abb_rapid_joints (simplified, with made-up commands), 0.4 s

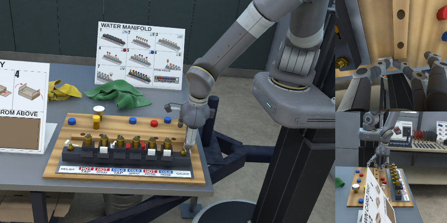R joints -59 40 -49 136 47 32 59, 411 52 41, 0 -13 -99, -19 -97 12, 5, tips 0 -14 176, 30 95 176, 0 14 178, -30 101 175. Torso joints 836. Camera 699 988 707, -18 -85 -49, -98 15 10
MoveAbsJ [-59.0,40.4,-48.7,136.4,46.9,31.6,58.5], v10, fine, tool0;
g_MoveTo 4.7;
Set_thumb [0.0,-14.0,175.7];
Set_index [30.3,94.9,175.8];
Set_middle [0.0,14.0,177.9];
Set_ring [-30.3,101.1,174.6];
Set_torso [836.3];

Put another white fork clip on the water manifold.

MoveAbsJ [-62.1,38.6,-52.4,137.1,44.1,33.5,61.2], v50, fine, tool0;
g_MoveTo 17.9;
Set_thumb [0.0,-22.4,175.8];
Set_index [30.3,102.9,171.8];
Set_middle [0.0,21.4,178.0];
Set_ring [-30.3,109.2,169.9];
